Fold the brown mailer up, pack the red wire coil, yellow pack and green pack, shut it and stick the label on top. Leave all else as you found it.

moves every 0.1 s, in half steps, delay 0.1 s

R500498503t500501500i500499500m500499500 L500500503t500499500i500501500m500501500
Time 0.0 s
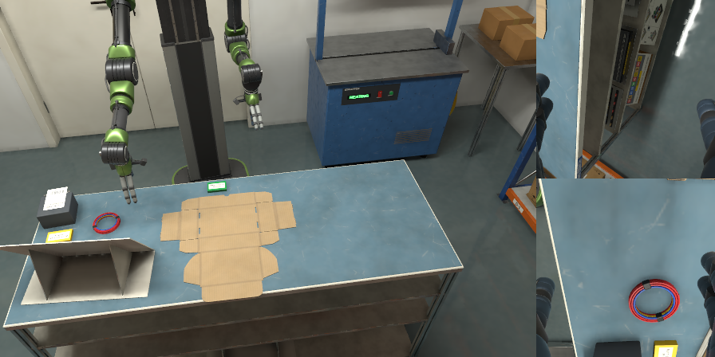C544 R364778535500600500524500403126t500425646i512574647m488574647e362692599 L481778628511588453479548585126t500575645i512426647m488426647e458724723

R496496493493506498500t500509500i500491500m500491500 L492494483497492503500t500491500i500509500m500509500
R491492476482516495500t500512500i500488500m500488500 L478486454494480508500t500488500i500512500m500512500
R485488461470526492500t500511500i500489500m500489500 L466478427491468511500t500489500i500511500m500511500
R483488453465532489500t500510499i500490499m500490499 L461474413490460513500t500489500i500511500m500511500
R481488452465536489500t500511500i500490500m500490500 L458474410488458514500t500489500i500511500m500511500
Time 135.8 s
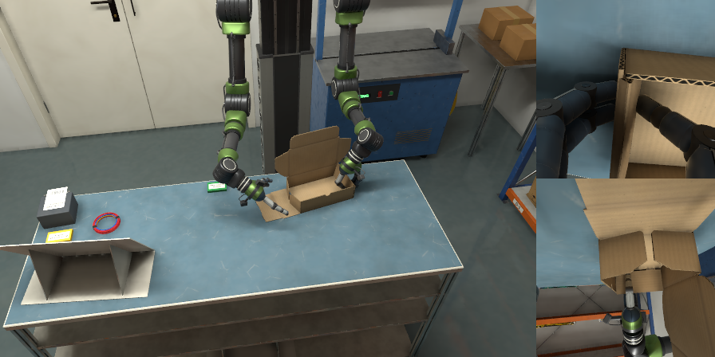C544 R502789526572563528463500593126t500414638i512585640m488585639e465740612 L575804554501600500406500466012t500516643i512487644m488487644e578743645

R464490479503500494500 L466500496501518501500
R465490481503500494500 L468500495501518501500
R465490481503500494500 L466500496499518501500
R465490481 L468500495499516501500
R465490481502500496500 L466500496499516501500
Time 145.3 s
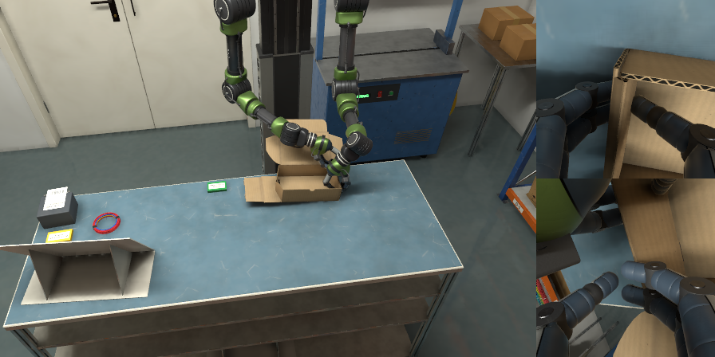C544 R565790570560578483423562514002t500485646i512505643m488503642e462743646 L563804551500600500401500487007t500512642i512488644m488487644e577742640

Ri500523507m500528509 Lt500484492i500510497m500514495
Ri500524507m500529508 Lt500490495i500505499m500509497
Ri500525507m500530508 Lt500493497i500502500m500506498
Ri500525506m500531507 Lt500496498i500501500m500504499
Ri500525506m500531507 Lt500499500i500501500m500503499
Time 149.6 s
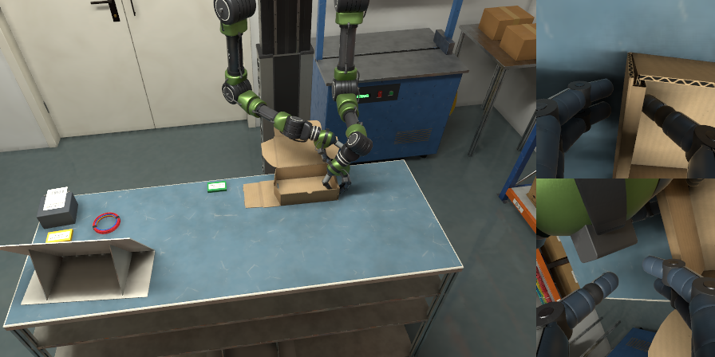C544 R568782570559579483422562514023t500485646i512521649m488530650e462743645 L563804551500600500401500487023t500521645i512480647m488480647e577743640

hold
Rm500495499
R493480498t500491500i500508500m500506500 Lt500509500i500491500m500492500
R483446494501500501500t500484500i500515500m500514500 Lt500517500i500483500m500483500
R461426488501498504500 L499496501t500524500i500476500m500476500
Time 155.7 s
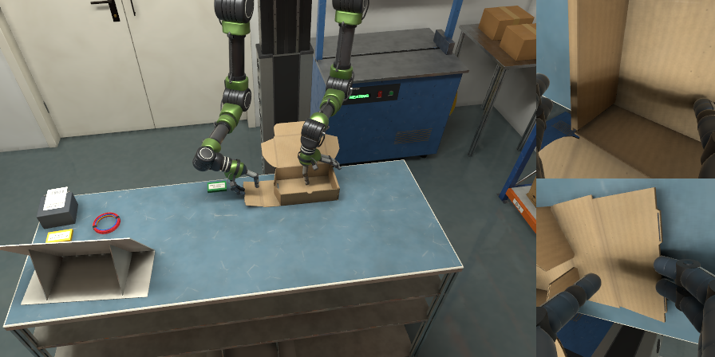C544 R475799551544589505410544499048t500469646i512533647m488535647e463743628 L550798567548587505414548486126t500573647i512426646m488426646e573743646

R535462505i500494499m500488498
R542466507i500493499m500488498 Lt500513494
R539472506m500487498 L503512503
R518486505i500493499m500486498 Lt500514493
R489502500i500494500 L503512503502500493500
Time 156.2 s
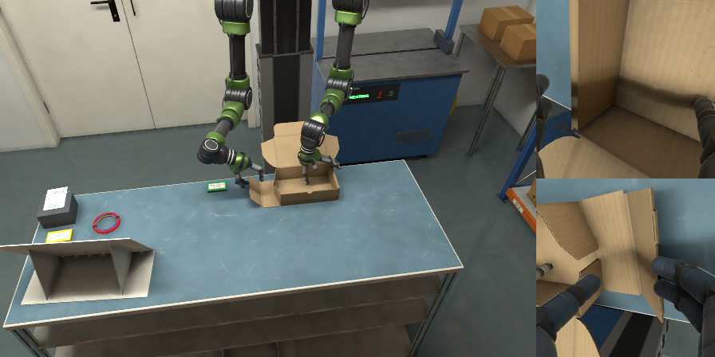C544 R481791551544590505410544499044t500469646i512529646m488531646e465743631 L550798567549587505414549485126t500573647i512426646m488426646e573743646

R460522496 Lt500514493
R446538493i500500501m500497500 Lt500513493
R451556495i500504501m500506502
R465566495m500508502
R483554500
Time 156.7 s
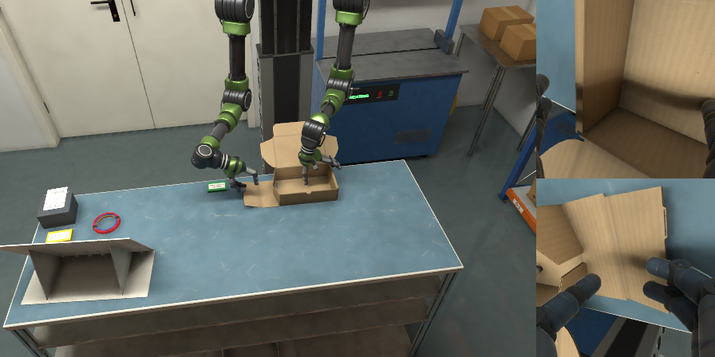C544 R474797550545589505411545499040t500469646i512527647m488524646e463743628 L550798567548587505414548486126t500580643i512426646m488426646e573743646

R493530501i500502500m500504500 Lt500506497
R499510501 Lt500504498
Ri500502500 Lt500502499
Lt500499500
Lt500498501
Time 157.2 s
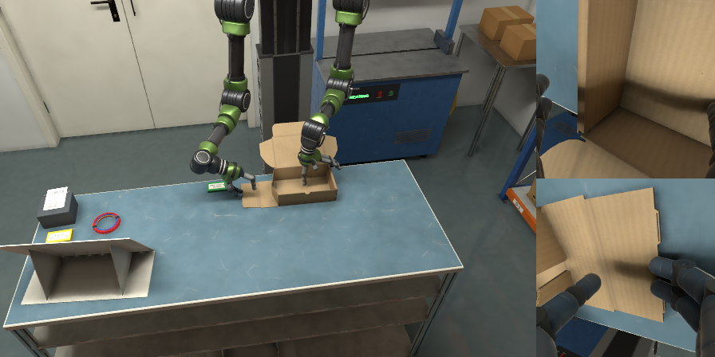C544 R472803550545589505411545499043t500469646i512529647m488530646e462743626 L550798567548587505414548485126t500583642i512426646m488426646e573743646

Ri500502500 Lt500497502
R496500501 Lt500496503
R487502498 Lt500494503
R484506498500502500500 Lt500493503
R487510498i500501500 Lt500492503
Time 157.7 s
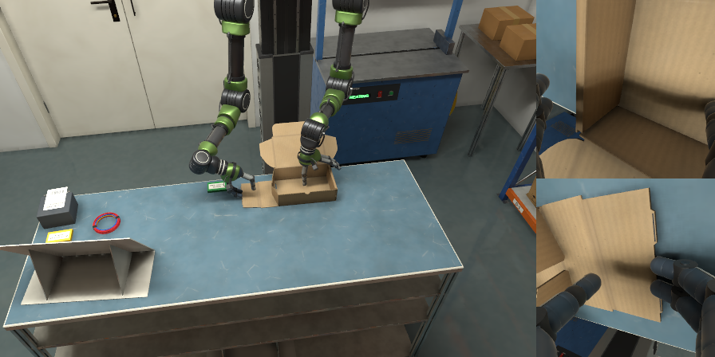C544 R471803550545589505411545499044t500469646i512530646m488529646e462743626 L549798567548588504414548485126t500581643i512426646m488426646e573743646

R496510501i500499500 Lt500492504
R504506502i500499500 Lt500491504
R510502502 Lt500490504
R513502502 Lt500490504
R514500503 Lt500490504
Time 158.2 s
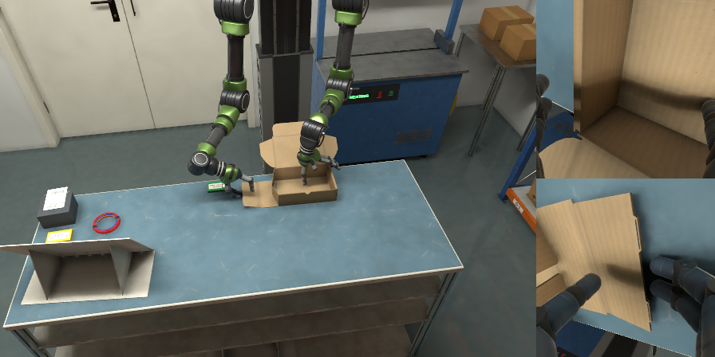C544 R470804550545589504411545500044t500469646i512530646m488530646e461742625 L549798567548588505414548485126t500577644i512426646m488426646e573743646

R514500503 Lt500493503
R511500503
hold
R504496502i500501501 Lt500494503
R504486502
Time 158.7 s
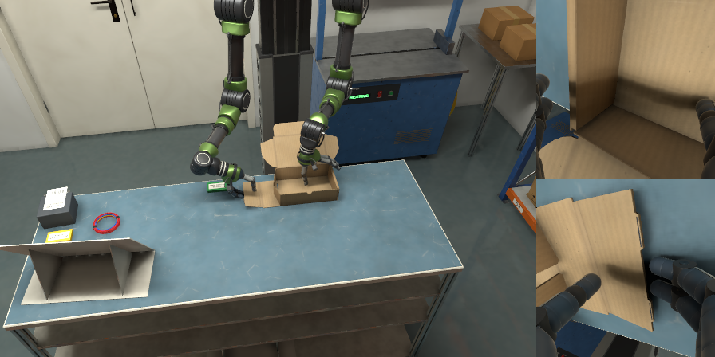C544 R472804550545589504411545500043t500469646i512529646m488530646e462743626 L549798567548588505414548485126t500574646i512426646m488426646e573743646

R504476502
R507468502
R510464502 Lt500495502
R516460502
R521460505
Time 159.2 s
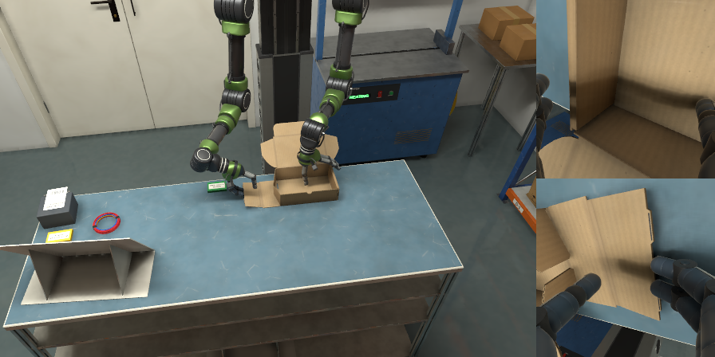C544 R473799550545589504411545500044t500469646i512531647m488530646e463743627 L549798567548588505413548485126t500574646i512426646m488426646e573743646

R527460505
R534464506 Lt500495501
R538466505 Lt500496501
R524474505
R494486500
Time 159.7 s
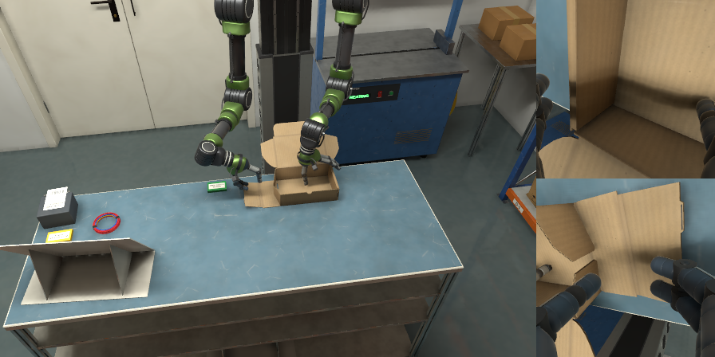C544 R479792551545589504411545500044t500469646i512531647m488530646e464743630 L549798567548588505414548485126t500575646i512426646m488426646e573743646

R465506498
R448526495
R448546495
R460564496
R477562500
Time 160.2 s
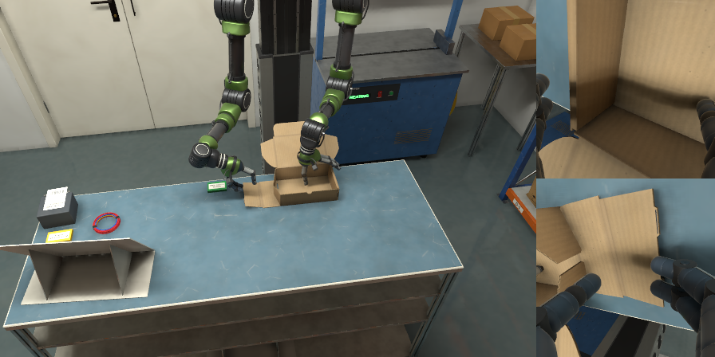C544 R472796550546589504411546500044t500469646i512531647m488530646e463743627 L549798567548588505414548485126t500575645i512426646m488426646e573743646

R490542501 Lt500496502
hold
hold
hold
hold
hold
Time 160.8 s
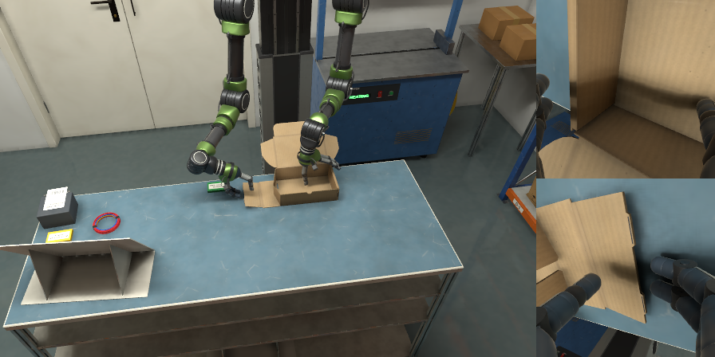C544 R470803550545589504411545500044t500469646i512531647m488530646e461742625 L549798567548588505414548485126t500575646i512426646m488426646e573743646

hold
R504498502
Lt500497501
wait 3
R506502500
R511506500
R514508500500498500500
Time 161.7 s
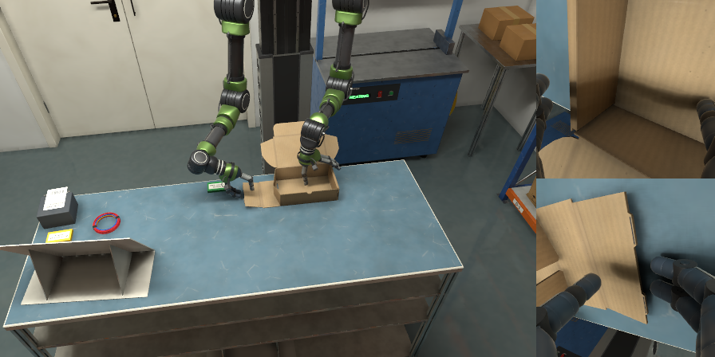C544 R470803550545589504411545500044t500469646i512531647m488530646e462742625 L549798567548588505414548485126t500575645i512426646m488426646e573743646

R517508500
R518506502
R520502503
R518490505
R517478503
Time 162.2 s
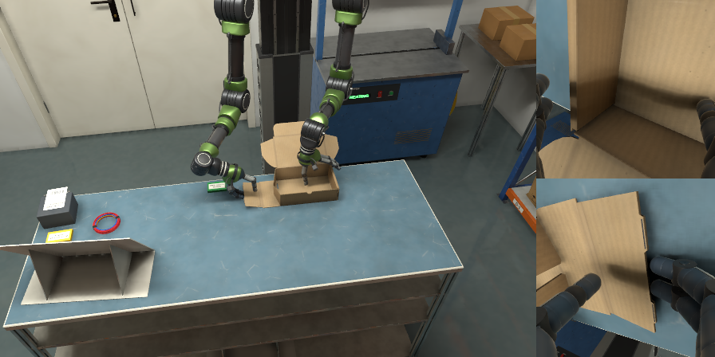C544 R473804550545589505411545499044t500469646i512530647m488530646e462742625 L549798567548588505414548485126t500575645i512426646m488426646e573743646

R518468502i500500499
R521464502
R527476505
R531492506
R535510505
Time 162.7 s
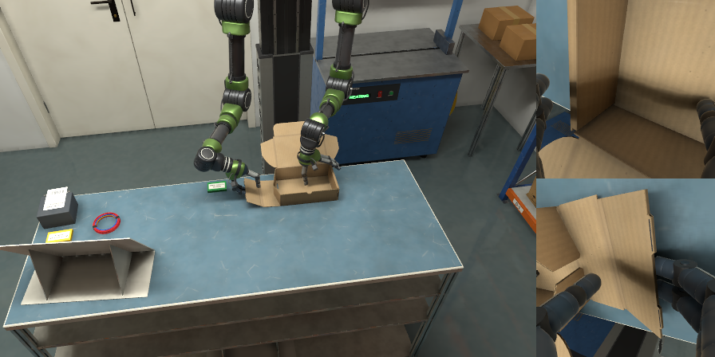C544 R477799550545589505411545499044t500469646i512530646m488531646e464743628 L549798567548588505414548485126t500575645i512426646m488426646e573743646

R538520505
R541524505 Lt500497502
R541522505
R532508505m500498501
R524490505
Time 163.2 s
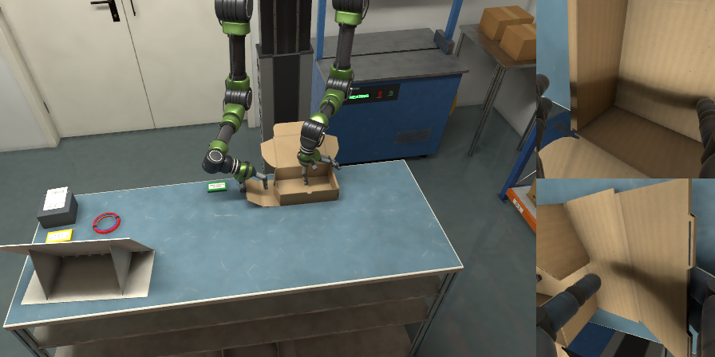C544 R485803551545589505411545499044t500469646i512530646m488531646e465743630 L549798567548588505414548485126t500575646i512426646m488426646e573743646

R517470503
R517458503m500498500
R521448505 Lt500498500
R527444505m500497499
R534442506i500499501m500496499
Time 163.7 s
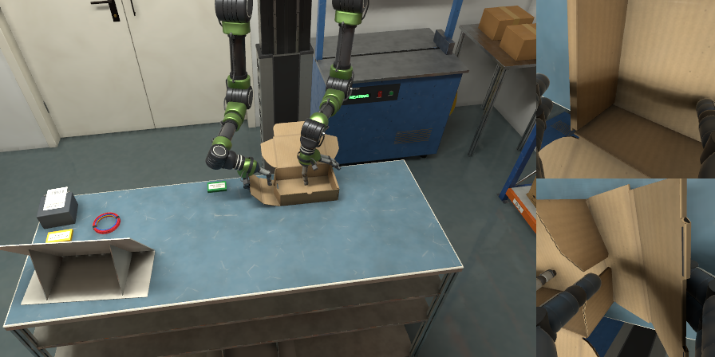C544 R488796551545589505411545499045t500469646i512531646m488532648e466743632 L549798567548588505414548485126t500575646i512426646m488426646e573743646

R542442507
R552446508m500495498
R562452510i500499500
R569462509
R571472510m500496499
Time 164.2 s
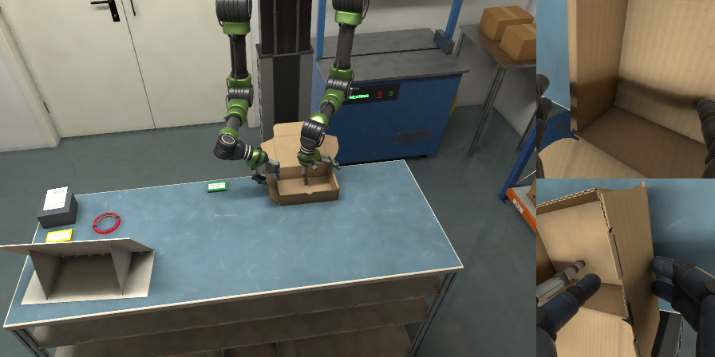C544 R498786553545589505411545499044t500469646i512530647m488530646e467744635 L549798567548588505414548485126t500575645i512426646m488426646e573743646

R561482508
R545490507
R527496505
hold
Rm500498500
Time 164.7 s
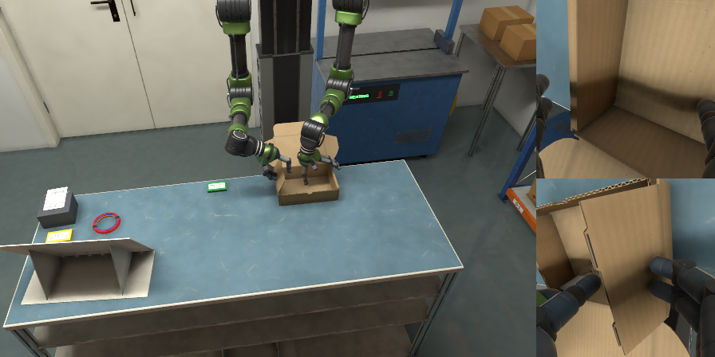C544 R508783554545589505411545499043t500469646i512530647m488529646e468744637 L549798567548588505414548485126t500575645i512426646m488426646e573743646

hold
Lt500498502
hold
R483500500t500509500i500491500m500500501
R449502496t500504499i500496499m500498500
R417500491t500505499i500496499m500497500
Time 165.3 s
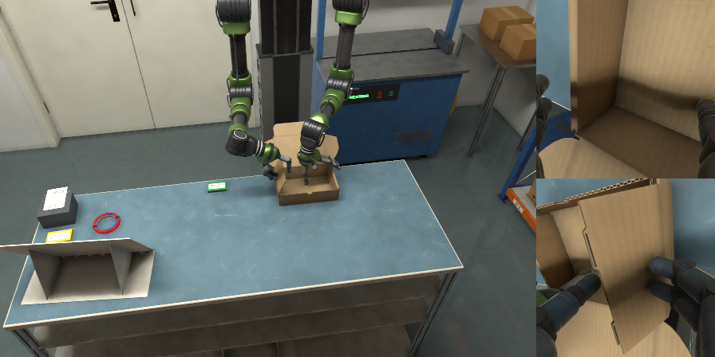C544 R508783554545589505411545499041t500470646i512529647m488529646e468744637 L549798567548588505414548485126t500575646i512426646m488426646e573743646

R397498488t500505498i500495498m500493499
R393492484503504500500t500505499i500495499 Lt500497500
R393484478507510502500t500505499m500494499
R395478471508518503500t500504499i500496499m500495499
R397476465513524505500t500505499i500496499m500495499
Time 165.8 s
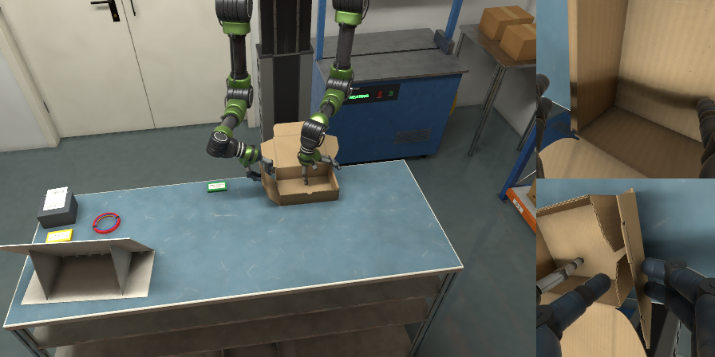C544 R489782551546589505411546501026t500479644i512521645m488523646e466743633 L549798567548588505414548485126t500575646i512426646m488426646e573743646

R402484464513528505500t500500501i500499501m500499501 Lt500498501
R407504467515528505500t500504500i500497500m500497500
R426534474513522502500t500515495i500488497m500488497
R454568486508514500500t500501500i500499500m500499500
R493576496504506493500t500507498i500494499m500493499
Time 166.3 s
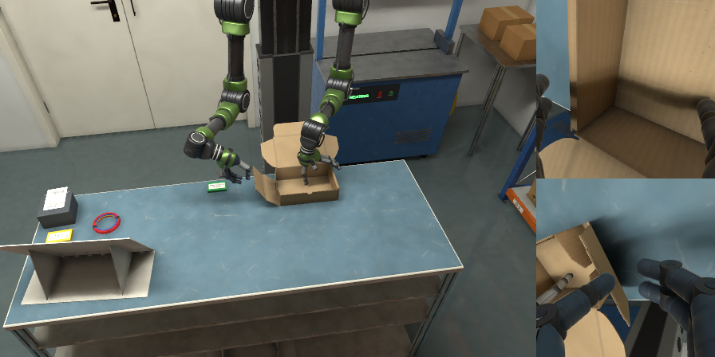C544 R469781544545589505412543521014t500485643i512516645m488517645e461742624 L549798567548588505414548485126t500575645i512426646m488426646e573743646

R531560503502500484500t500490504i500506503m500506503
R558534505498496477500i500505502m500505502
R572518509496492476500
R578508509493490476500
R579500507493488479500m500501500
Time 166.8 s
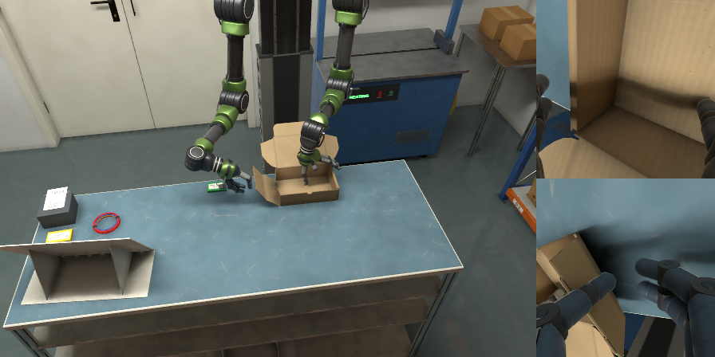C544 R473792544555583506418552522019t500481645i512518646m488518647e461742623 L549798567548588505414548485126t500575645i512426646m488426646e573743646

R579492507490486481500
R578486506488482484500t500499500
R579484507485480490500
R579484507483480494500
R579488507483480500500
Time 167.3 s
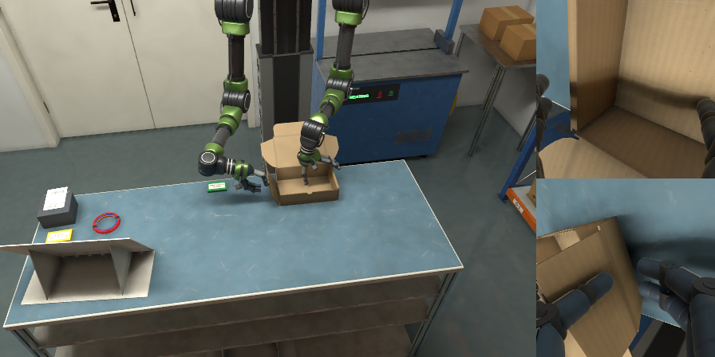C544 R489791545564577507423563510021t500480645i512519647m488519647e463742624 L549798567548588505414548485126t500575645i512426646m488426646e573743646

R581496506482478504500
R566502506484482507500
R542504504t500498501
R523502503 Lt500499501
Rt500495502
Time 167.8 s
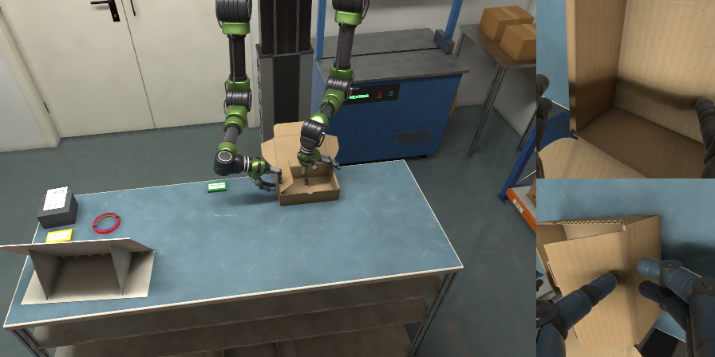C544 R503790546561579507422562492018t500483644i512519647m488519647e466743625 L549798567548587505414548485126t500574646i512426646m488426646e573743646

Rt500494502
hold
R501502501500500500500 Lt500501500
Rt500495502
R501502501
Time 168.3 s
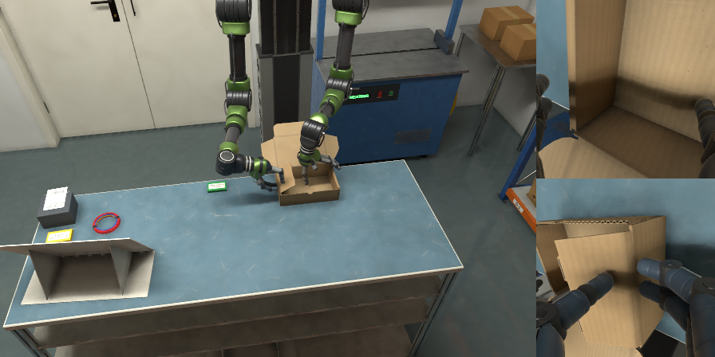C544 R504790546561579507422562492021t500480645i512519647m488519647e466743625 L549798567548588505414548485126t500574646i512426646m488426646e573743646

R507508502498498507500 Lt500501499
R511514500498498516500 Lt500502499
R516520502498498527500t500498500
R514524500496500537500 Lt500502499
R513526502495500544500
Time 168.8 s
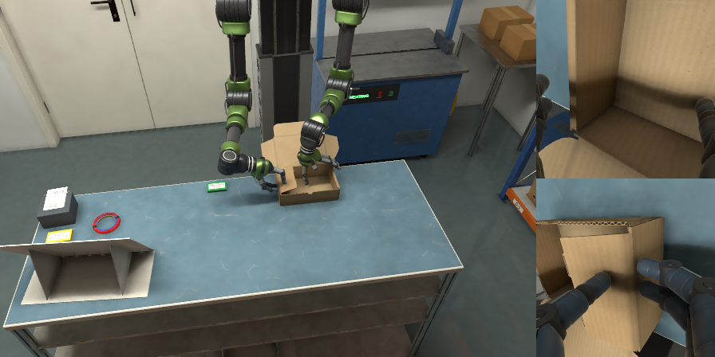C544 R505791546556582507418557490024t500478646i512519647m488519647e466743625 L550798567548588505414548485126t500574646i512426646m488426646e573743646

R510528502493500548500t500501500 Lt500502499
R510528502495500549500
R510530502495502549500t500502500
R508530503493502548500 Lt500502499
R507532502493502545500t500503500
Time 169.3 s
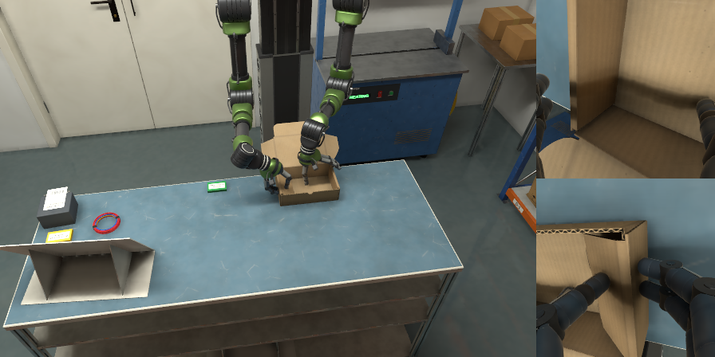C544 R507797546528596504405528488025t500477646i512519647m488519647e468743627 L550798567548588505414548485126t500575646i512426646m488426646e573743646

R504534502494500539500
R504534502495500532500t500503499
R501526501497500523500t500503499i500499500
Rt500503499m500499500
Rt500503499
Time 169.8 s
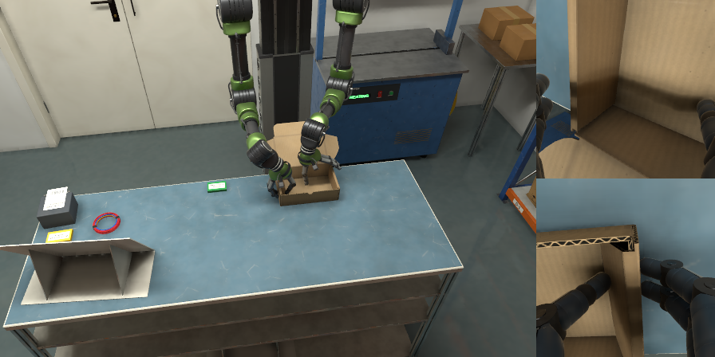C544 R507803546502600500401502488023t500479646i512520647m488520647e470743628 L550798567548588505414548485126t500575645i512426646m488426646e573743646

hold
R499502501
hold
R499500501t500510496i500491497m500491497
R499498501t500521490i500482493m500482493
R499494501t500531484i500475489m500475489
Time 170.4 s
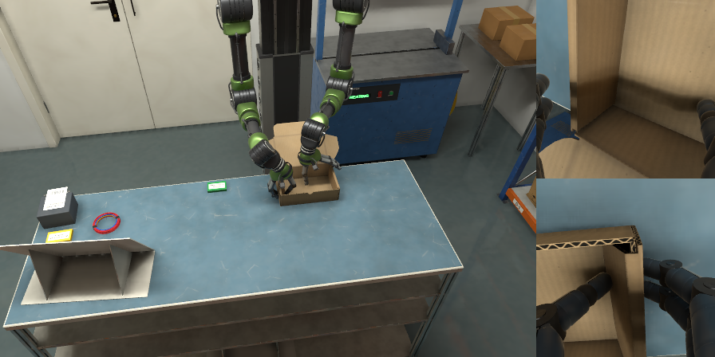C544 R507804546500600500401500488021t500481645i512518646m488518646e470743628 L550798567548588505414548485126t500575645i512426646m488426646e573743646

R499488501t500529485
R500486500t500527486
Rt500522488i500476489m500476489
Rt500517491i500477489m500477489
Lt500504498
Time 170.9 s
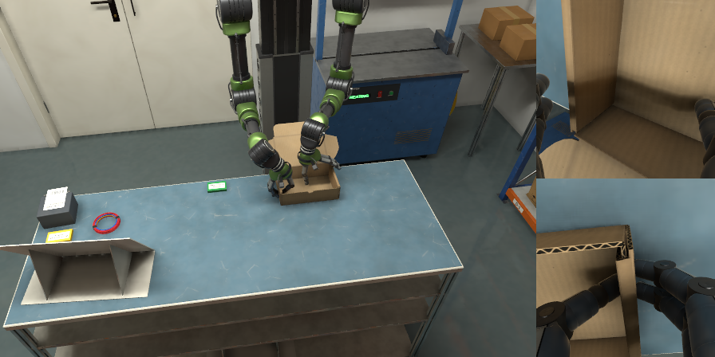C544 R507803546500600500401500488003t500493640i512513645m488513645e470743628 L550798567548588504414548485126t500573646i512426646m488426646e573743646

Ri500478490 Lt500505498
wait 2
Lt500506498
hold
R504492502
R504494502 Lt500506497
R504498502 Lt500507497
R504502502t500517491i500478488m500477488
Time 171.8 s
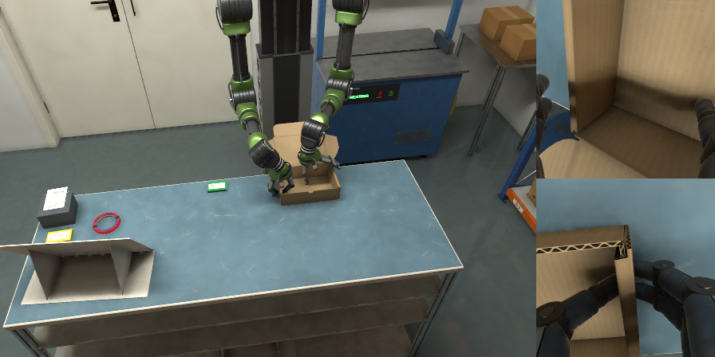C544 R507803546500600500401500488003t500492641i512512645m488512645e470743628 L550798567548588504414548485126t500574646i512426646m488426646e573743646

hold
Lt500507496
hold
hold
L498496504t500495499i500508500m500507500
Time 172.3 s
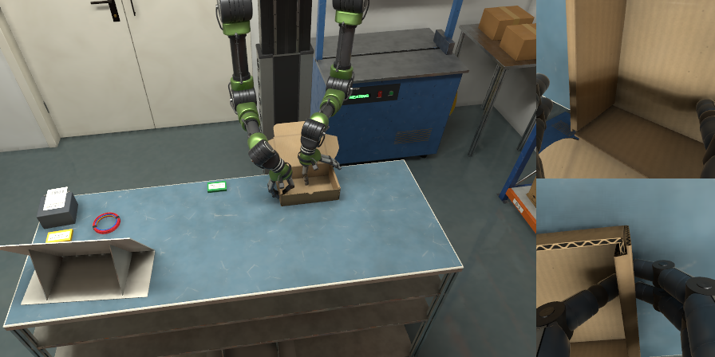C544 R507804546500600500401500488003t500492641i512512645m488512645e470743628 L550798567548587505414548485126t500575646i512426646m488426646e573743646

Rt500516492i500477488 L496480504t500488500i500513500m500512500
L493462501t500488500i500512500m500512500
L492450500t500487501i500511500m500511500
L492446500500498497500t500488500i500512500m500511500
L489448500499498501500t500488500i500512500m500511500
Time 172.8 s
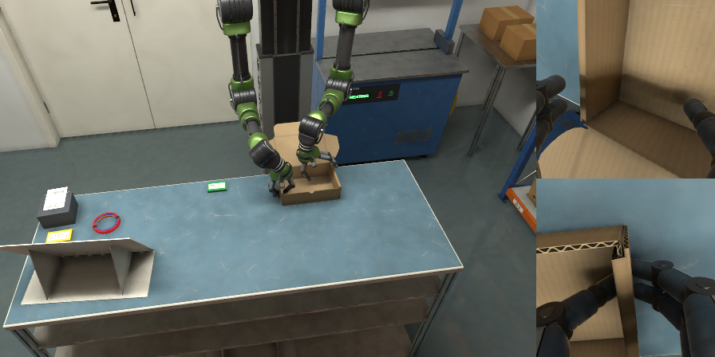C544 R507803546500600500401500488003t500491641i512511645m488511645e470743628 L549793567551586505415551486102t500561646i512441647m488441647e572743645

L480458500495496513500t500489500i500512500m500511500
L470470498491494528500t500489500i500512500m500511500
L465478498488492539500t500488500i500512500m500512500
L462482498486492544500t500489500i500512500m500512500
L460482496485492545500t500488500i500512500m500512500
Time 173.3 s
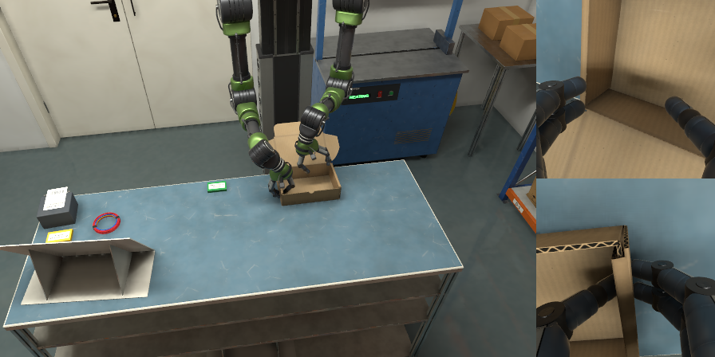C544 R507803546500600500401500488003t500491641i512511645m488511645e470743628 L543786566537593503409537480068t500543646i512459647m488457647e572743646

L460482496485492545500t500488500i500512500m500512500
L459482495483492546500t500488500i500512500m500512500
L460484496485494545500t500488500i500512500m500512500
L460484496485494545500t500487500i500512500m500513500
L459484498485494545500t500488500i500512500m500513500
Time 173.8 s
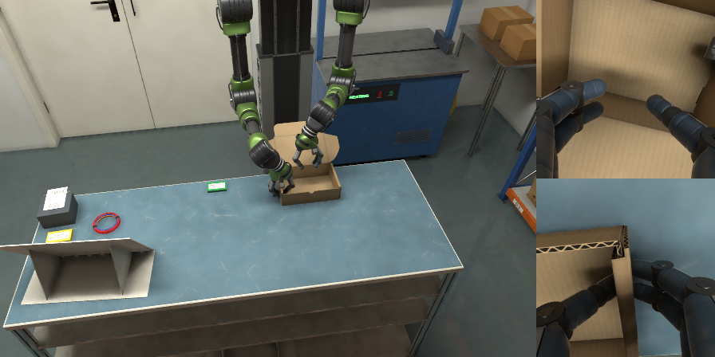C544 R507803546500600500401500488003t500491642i512511645m488511645e470743628 L534782565507600494404505473033t500526646i512476647m488474647e576744652

L459484498485492545500t500495499i500504499m500504499
L459486498485492545500t500485494i500512496m500512496
L459488498486492544500t500496499i500503499m500503499
L459490498486492544500t500488495i500509497m500510497
L458492499486494541500t500504503i500498502m500499502
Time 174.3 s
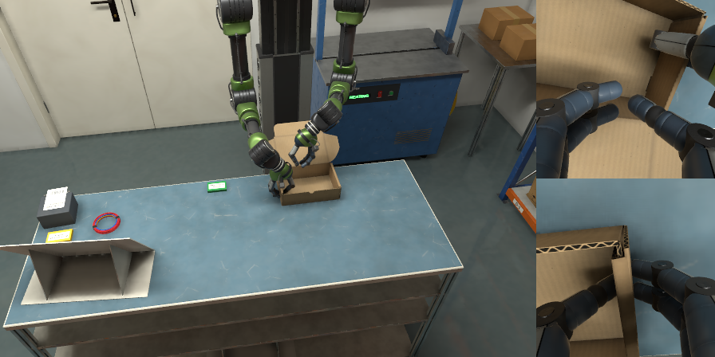C544 R507803546500600500401500488003t500491641i512511645m488511645e470743628 L525779564477596484409473470006t500511643i512488645m488487645e578744660

L456492498485494539500t500498500i500502500m500502500
Rt500516493m500477488 L456494498488494537500t500507503i500496502m500496502
L456498500488494534500
L456502500491494528500
L456508500491496522500t500502501
